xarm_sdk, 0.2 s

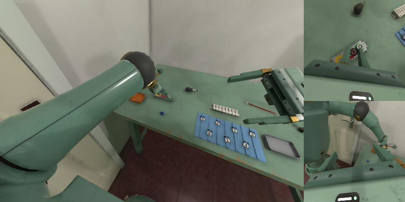R 444 -123 311, -26 92 -28, 86 35 37, 110. L 703 134 57, 45 -52 -72, -75 -66 1, 23. Camera 178 29 493, 67 25 -70, 35 -94 0
right.set_servo_cartesian([444.1, -123.1, 311.5, 126.6, -62.3, 162.4])
right.set_gripper_position(850)
left.set_servo_cartesian([703.3, 133.8, 56.6, 179.5, -43.6, -48.3])
left.set_gripper_position(176)

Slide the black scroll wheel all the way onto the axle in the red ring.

right.set_servo_cartesian([443.9, -122.9, 311.6, 126.6, -62.2, 162.5])
left.set_servo_cartesian([702.4, 134.2, 57.1, 179.5, -43.6, -48.3])
left.set_gripper_position(0)
